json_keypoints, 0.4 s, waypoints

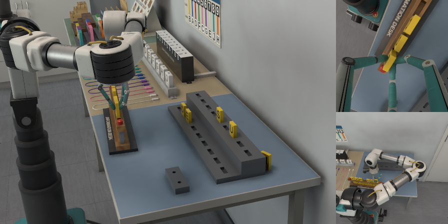R 320 -155 152, -6 1 -100, 100 -8 -6, 6, tips 0 -16 199, 5 4 198, -4 4 198. Base. Camera 140 -1666 813, 21 89 -42, 97 -25 -6
{"arm": {"points": [326.5, -156.4, 272.3, 306.9, -154.1, 153.2, 332.9, -156.2, 151.8], "thumb": [0.0, -15.8, 199.0], "index": [4.9, 4.3, 197.7], "middle": [-4.3, 4.3, 198.1]}, "base": [0.0, 0.0, 0.000]}

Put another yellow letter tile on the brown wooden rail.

{"arm": {"points": [327.8, -158.4, 264.3, 312.4, -154.3, 144.9, 332.3, -155.9, 143.9], "thumb": [0.0, -3.5, 195.1], "index": [-5.2, -4.5, 192.7], "middle": [5.8, -3.8, 193.0]}, "base": [-0.1, 0.0, 0.000]}
